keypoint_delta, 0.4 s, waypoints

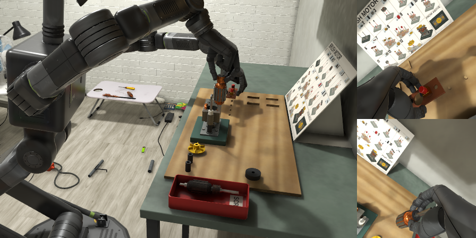R 130 329 949, 0 100 0, 98 0 -20, 16, tips 15 30 124, 24 60 125, 6 62 125, -10 43 56, -22 42 51. L 235 533 1346, 3 100 -1, -98 3 21, 33, tips 14 -21 124, 24 -68 126, 6 -69 124, -10 -43 56, -22 -42 51. Base. Camera 601, 1 44 90, 100 -2 0

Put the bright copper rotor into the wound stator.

R475471531514501498485501504t502519494i498490496m500491496r500500500l501499501 L500500501515499496484500503t501483497i499508498m500507497r500501500l501500500 B500500500
